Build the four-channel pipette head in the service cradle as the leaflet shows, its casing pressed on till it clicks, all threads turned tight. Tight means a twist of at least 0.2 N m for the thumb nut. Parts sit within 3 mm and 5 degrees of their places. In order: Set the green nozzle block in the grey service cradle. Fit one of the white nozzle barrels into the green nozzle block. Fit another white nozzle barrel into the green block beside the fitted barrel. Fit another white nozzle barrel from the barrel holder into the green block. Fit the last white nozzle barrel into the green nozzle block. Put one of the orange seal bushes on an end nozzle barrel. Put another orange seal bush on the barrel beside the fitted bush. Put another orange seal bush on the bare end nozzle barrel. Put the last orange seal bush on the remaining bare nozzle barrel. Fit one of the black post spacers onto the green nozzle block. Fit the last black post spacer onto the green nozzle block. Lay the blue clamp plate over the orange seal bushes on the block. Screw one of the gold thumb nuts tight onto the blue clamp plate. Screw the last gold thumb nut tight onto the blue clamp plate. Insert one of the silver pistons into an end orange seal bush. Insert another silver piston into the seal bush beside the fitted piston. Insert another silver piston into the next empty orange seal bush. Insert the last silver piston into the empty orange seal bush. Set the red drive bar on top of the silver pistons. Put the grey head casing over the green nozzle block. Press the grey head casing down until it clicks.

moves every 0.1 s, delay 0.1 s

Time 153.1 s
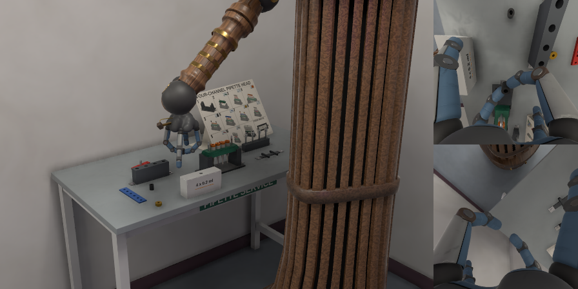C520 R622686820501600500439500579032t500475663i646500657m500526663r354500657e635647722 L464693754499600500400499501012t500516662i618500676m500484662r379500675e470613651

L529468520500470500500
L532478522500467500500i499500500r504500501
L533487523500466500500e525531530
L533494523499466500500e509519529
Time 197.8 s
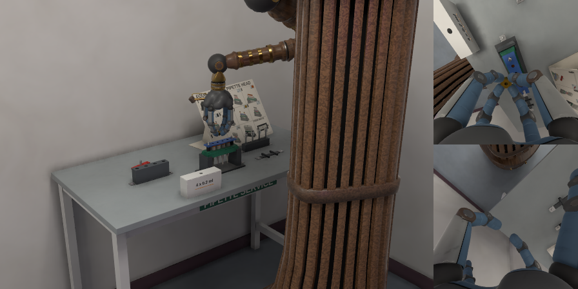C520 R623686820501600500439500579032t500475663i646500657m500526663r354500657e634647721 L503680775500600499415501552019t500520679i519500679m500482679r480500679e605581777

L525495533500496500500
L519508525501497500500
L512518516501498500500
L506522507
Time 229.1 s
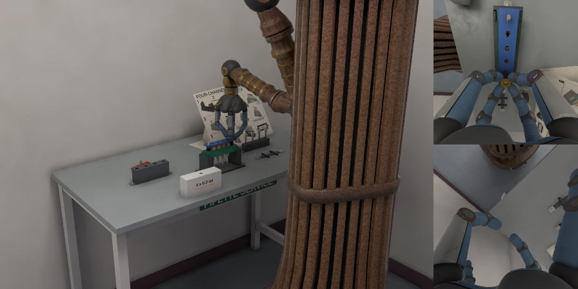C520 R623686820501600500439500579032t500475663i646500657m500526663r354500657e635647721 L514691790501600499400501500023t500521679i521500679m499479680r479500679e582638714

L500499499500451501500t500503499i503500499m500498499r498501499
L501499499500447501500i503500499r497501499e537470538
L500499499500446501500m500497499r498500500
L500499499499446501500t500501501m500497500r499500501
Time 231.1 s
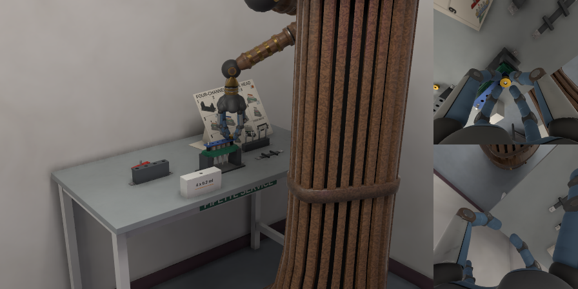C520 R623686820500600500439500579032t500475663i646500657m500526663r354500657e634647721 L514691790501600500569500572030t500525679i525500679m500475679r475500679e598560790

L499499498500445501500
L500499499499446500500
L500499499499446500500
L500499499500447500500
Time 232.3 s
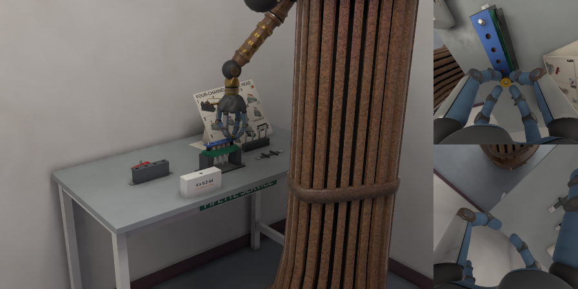C520 R623686820501600500439500579032t500475663i646500657m500526663r354500657e634647721 L514691790500600499411500546030t500525679i525500679m500475679r475500679e579541804

hold
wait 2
L499500499t500498500i498500500m500501500r501500500e504505498
L499500499500501500500t500495500i495500500m500505500r505500500e509508496
L500500499500503500500t500495500i494500500e511512494
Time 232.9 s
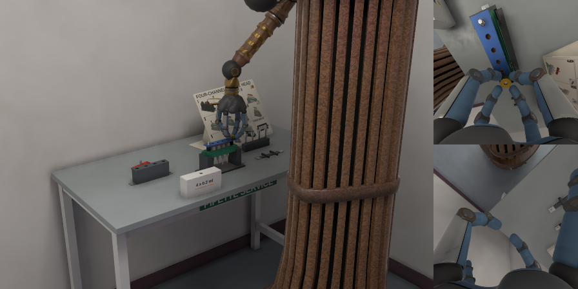C520 R623686820501600500439500579032t500475663i646500657m500526663r354500657e634647721 L513691789500600499411500546029t500524679i525500679m500475679r475500679e581543803

L501500499500506500500t500495500i494500500m500505500r505500500e514514492
L500500499501514500500t500500499i499500500m500502500r505500500e527525484
L500500499501524500500t500492496i489500494m500510495r510499495e538541473
L500500499500531500500t500485491i478501486m501521487r520499487e539546468
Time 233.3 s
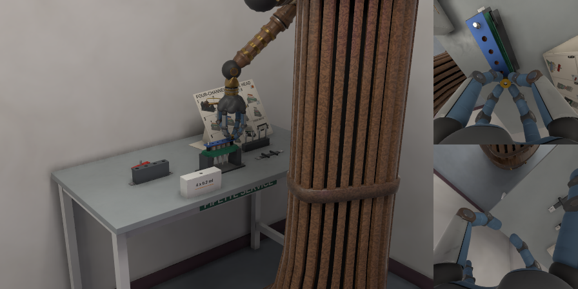C520 R623686820501600500439500579032t500475663i646500657m500526663r354500657e634647721 L514691790500600499420500560023t500521679i522499680m499478680r479501680e593554795

L500500499500536500500t500479488i470501480m501529481r528499481
L500499499501540499500t500481489
L500499499501544499500m500527483r526500483
L499499498501547500500i472499482m498527483r526502483
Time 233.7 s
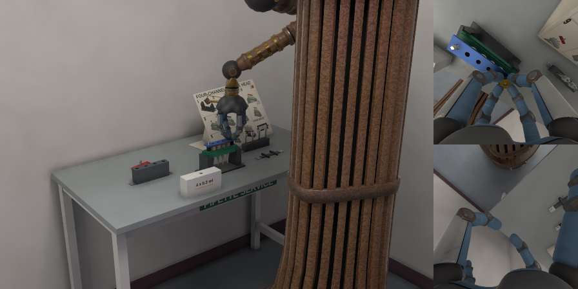C520 R623686820501600500439500579032t500475663i646500657m500526663r354500657e634647721 L514692790500600499465501594018t500518678i520501678m502481678r481498678e603569784

L499499498501548500500r526503483e516538469
L499498498500548500500
L499498499500548499500
L499499499500548499500i472497482r526503483
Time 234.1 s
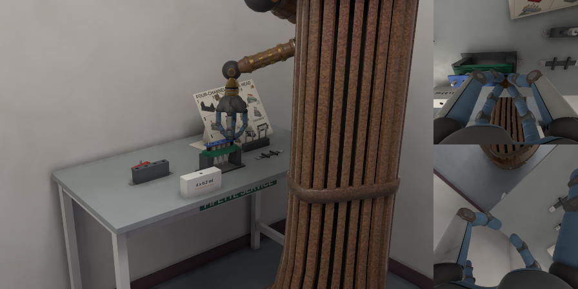C520 R623686820501600500439500579032t500475663i646500657m500526663r354500657e634647721 L514692789500600499536501593018t500518678i519501678m501481678r481499678e609585770

L499499499501548499500
L499499499501548500500e500538465
L500499499501549500500
L500499498500549499500
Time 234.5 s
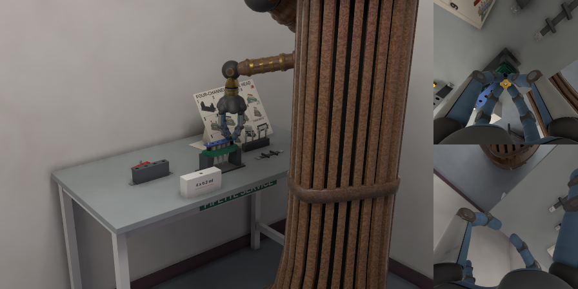C520 R623686820501600500439500579032t500475663i646500657m500526663r354500657e634647721 L514692790500600499589501545018t500519678i519500678m501481678r481499678e610601754

L499499498500548499500
L499499499501544499500
L499498499500537499500e490521480
L499498499500532500500
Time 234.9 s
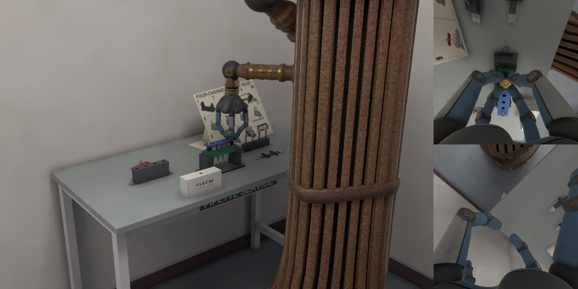C520 R623686820501600500439500579032t500475663i646500657m500526663r354500657e635647721 L514692789500600499598500478018t500519678i519500678m500481678r481500678e606614742

L500499499501530500500t500484491i475497485m498525485r524503485
L500499499500530499500t500488493i481498489m499519489r519503489
L499498499500530499500t500487492i480499488m500520488r520502488
L499499499500530500500i481501489m502520488r521500487
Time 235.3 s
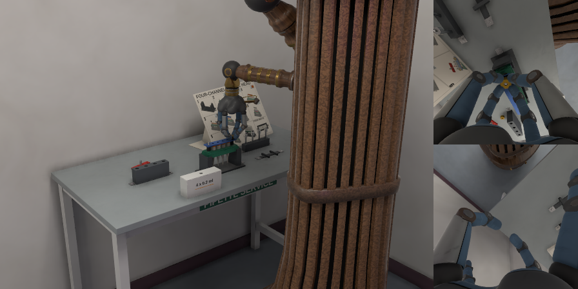C520 R623686820500600500439500579032t500475663i646500657m500526663r354500657e634647721 L514692790500600499577499437019t500520678i519497678m497480678r480503678e601622733

L499499499501530500500t500484491i478502487m504523486r524497485
L499498499501530499500i479504488m505522487r523494487e487514487
L499498499500530499500t500487493i482506490m507519489r519492489e493506496
L500498499500530500500i482508489r518491489e500499503
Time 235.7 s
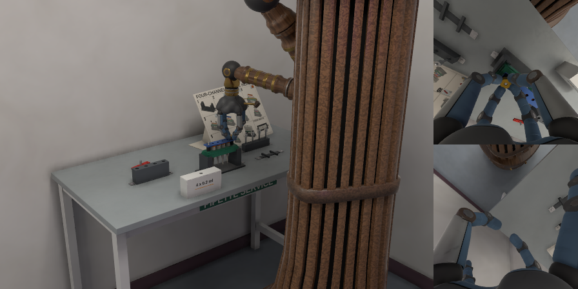C520 R623686820501600500439500579032t500475663i646500657m500526663r354500657e635647721 L514692789500600500541500409018t500518678i519494678m495481678r482506677e596628726

L500498499500530500500i482510490m509519490r518490490e498502499
L500498499500530500500i482511490r518490490e499501501
L500498499500530500500t500487493i480511489m510520489r519490489e500500502
L500499499500530500500t500485491i478510486m509522486r522490487e498501500
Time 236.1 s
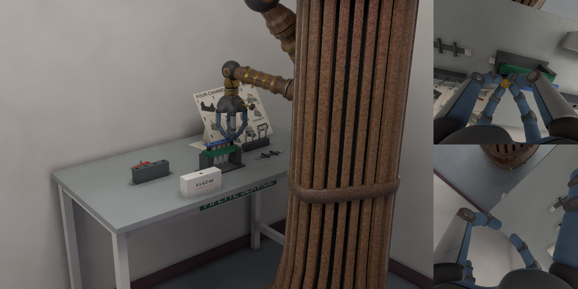C520 R623686820501600500439500579032t500475663i646500657m500526663r354500657e635647722 L514692789500600499498499400018t500519678i519496678m496481678r482504678e596628727

L499499499500531500500t500483490i475509484m510525484r524490485e497501499
L499499499500531500500t500482489i474510483m510526483r525490484e500499503
L500499499500531500500e502498504
L500499499501531500500i474511483m511526483r525489484e499501501
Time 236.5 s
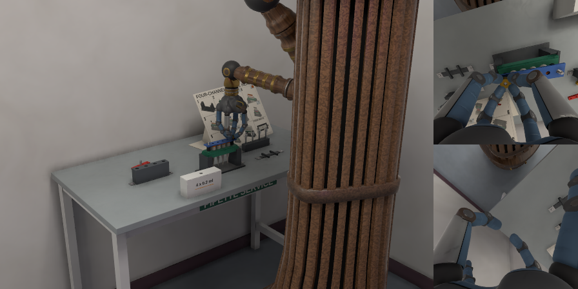C520 R623686820501600500439500579032t500475663i646500657m500526663r354500657e635647722 L514692789500600499454499411018t500519678i519497678m496482678r482504677e596627727

L500499500501531500500e497503498
L500498500500531500500i474513483m512526483r525488484e497502499
L500499499500531500500t499481489i473516482m514525483r523487485e499499502
L500499498500527500500t499482489i471518481r521484486e498501499
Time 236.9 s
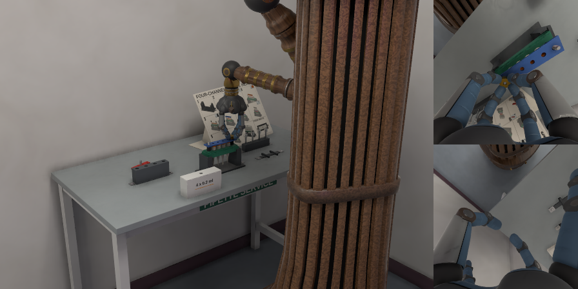C520 R623686820501600500439500579032t500475663i646500657m500526663r354500657e635647722 L514692790500600499420500440015t500518678i521493679m495483677r485506676e596628727

L500499498500519500500t499482489i470522481m515523484r519482487
L500499498500514500500t499482489m516521486r518489488e496504496
L499499497500512500500t499481489m517520487r517493489e500499501
L499500499500498500500e498501501
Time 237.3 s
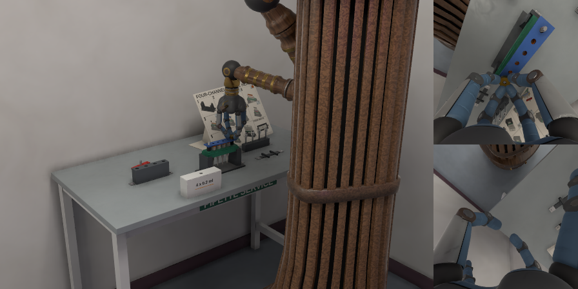C520 R623686820500600500439500579032t500475663i646500657m500526663r354500657e634647721 L514691790500600499407500463016t500520678i521491679m495485676r486498676e596628726

L499500499t499480488i470523480m519520487r516493489
hold
hold
Lt499480488m519519487r515493491
Lt499485492i475511486m508515491r511496494
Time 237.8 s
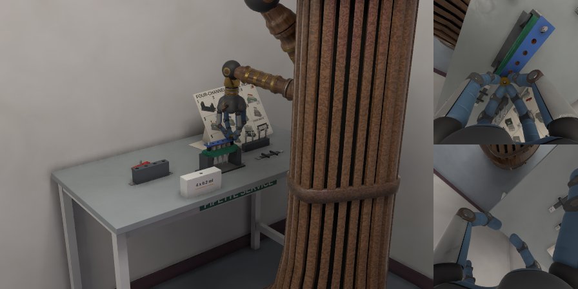C520 R623686820501600500439500579032t500475663i646500657m500526663r354500657e634647721 L514692790500600499409500459016t500520679i521492679m495485676r486498676e595628726

Lt500496498i493504497m504504498r503499498
Lt500501500i501500500m500499500r500500499
Lt500502500i502501500m501499500r499500499
Lt500502500i502502500m502498500r499500500
Lt500502500i503502500r499500500
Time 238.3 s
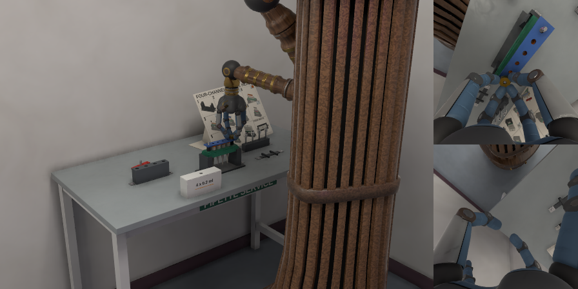C520 R623686820501600500439500579032t500475663i646500657m500526663r354500657e634647721 L514692790500600499408500460020t500522679i522491679m493482677r483498676e595629726

Lt500505500i506503500m503494500r494500500
Li505505500m505491501r491501501
Li503506500m506490501r491501502
Li501505500m503495501r495501502
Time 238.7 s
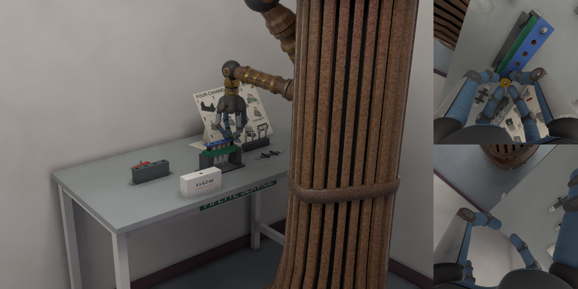C520 R623686820501600500439500579032t500475663i646500657m500526663r354500657e635647721 L514692790500600499408500460032t500527679i527495679m498475677r476499677e595629726

Li500503500r498501501
Lm500500501
Li500501500
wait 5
L500500499
hold
hold
hold
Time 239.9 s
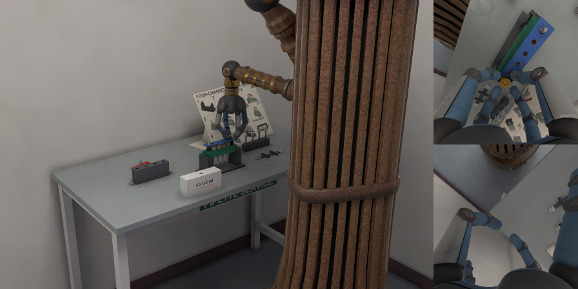C520 R623686820501600500439500579032t500475663i646500657m500526663r354500657e635647722 L514692790500600499408500460036t500527679i528500679m500472679r473500678e595629726

L499492499t500503500i502500500m500498500r497500501
L498484499500499500500t500508500i508500500m500493500r492500501e505493512
L494481497500496499500t500513500i513500500m500487500r486500500e508487523
L489484497501493498500t500516500i517500500m500483500r483500500e502490525
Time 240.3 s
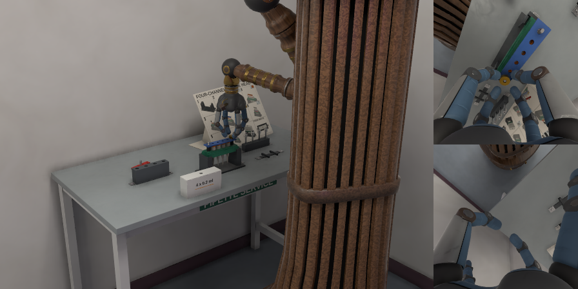C520 R623686820501600500439500579032t500475663i646500657m500526663r354500657e635647721 L513687790500600499409500459045t500533679i532500679m500468679r468500679e597626731

L480491495501489498500t500517500i518500500m500482500r482500500e491497525
L471497493500485497500t500517500i519500500m500482500r481500500e483500528
L465501492500481496500t500517500i519500500m500482500r481500500
L461504492500479495500t500518500i519500500m500481500r481500500
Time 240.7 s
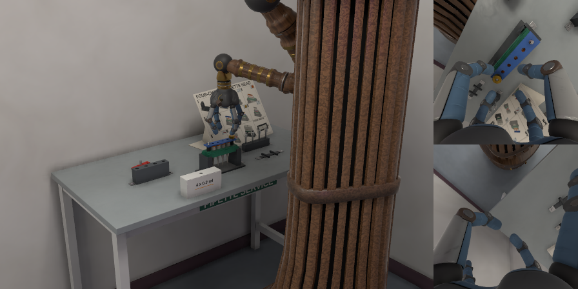C520 R623686820500600500439500579032t500475663i646500657m500526663r354500657e635647721 L504684788504600500419504442088t500554679i553500679m500447679r447500679e591625743

L460504491499478495500t500518500i518500500m500481500r482500500
L460504491499478495500t500518500i518500500m500481500r482500500
L461504490499478495500t500517500i518500500m500482500r482500500e463497533
L461503490499478495500t500517500i519500500m500482500r481500500e462495532
